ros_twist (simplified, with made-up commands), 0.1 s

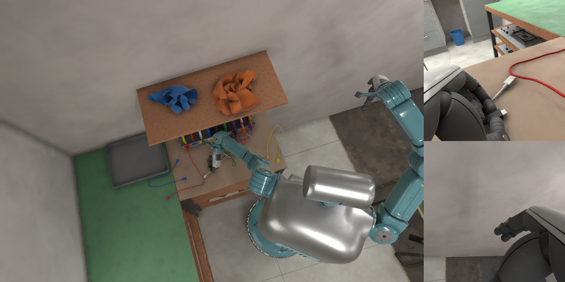R 472 -24 654, 0 0 -100, 100 0 0, 96, tips 15 -12 123, 21 106 124, 4 106 125. L 112 561 -4, -32 40 -86, 77 63 0, 1, tips 18 -35 105, 18 -59 107, 6 -44 71. Base. Camera -202 248 1653, 27 21 -94, 39 -92 -9

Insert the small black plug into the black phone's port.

right_twist: {linear: {x: 0.000, y: 0.000, z: 0.000}, angular: {x: 0.00, y: 0.00, z: 0.00}}
right_gripper: {position: 0.096}
right_thumb: {thumb_x: 0.000, thumb_y: 0.000, thumb_z: 0.000}
right_index: {index_x: 0.000, index_y: 0.000, index_z: 0.000}
right_middle: {middle_x: 0.000, middle_y: 0.000, middle_z: 0.000}
left_twist: {linear: {x: -0.002, y: -0.001, z: 0.006}, angular: {x: 0.00, y: 0.00, z: 0.00}}
left_gripper: {position: 0.000}
left_thumb: {thumb_x: 0.000, thumb_y: 0.000, thumb_z: 0.000}
left_index: {index_x: 0.000, index_y: 0.000, index_z: 0.000}
left_middle: {middle_x: 0.000, middle_y: 0.000, middle_z: -0.010}
cmd_vel: {linear: {x: 0.000, y: 0.000}, angular: {z: 0.00}}
